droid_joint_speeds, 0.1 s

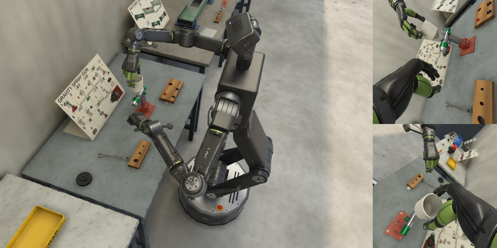R joints 83 13 -65 63 99 -82 -45, 541 17 1069, 0 -1 -100, -7 100 -1, 87, tips 15 -6 124, 23 96 126, 6 95 125, -10 40 66, -22 40 59. L joints 8 65 -15 127 58 -42 -14, 453 240 972, 46 -1 -89, -56 77 -30, 18, tips 15 -30 124, 24 -64 125, 6 -63 125, -10 -40 66, -21 -39 60. Torso joints 455. Base. Camera 19 1006 2042, 14 -62 -77, -95 -29 6

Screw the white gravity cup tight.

[0.00, 0.00, 0.00, 0.00, 0.00, 0.00, -0.01, 0.12, -0.015, 0.022, 0.006, 0.000, 0.000, 0.000, 0.000, 0.000, 0.000, 0.000, 0.000, 0.000, 0.000, 0.000, 0.000, 0.02, -0.01, -0.01, -0.01, 0.00, -0.01, -0.01, 0.81, 0.000, 0.000, 0.000, 0.000, 0.000, 0.000, 0.000, 0.000, 0.000, 0.000, 0.000, 0.000, 0.000, 0.000, 0.000, 0.000, 0.000, 0.000, 0.00]
